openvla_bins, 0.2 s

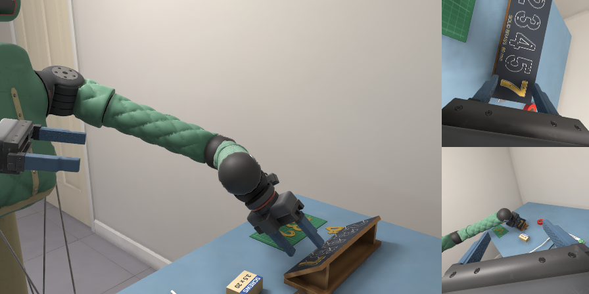R -235 5 660, 95 10 28, 23 35 -91, 110. L 174 208 864, 65 74 15, 60 -39 -70, 70. Camera 1349, -1 -96 -29

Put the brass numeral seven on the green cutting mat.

128 128 128 128 128 128 255 128 128 129 128 128 128 163
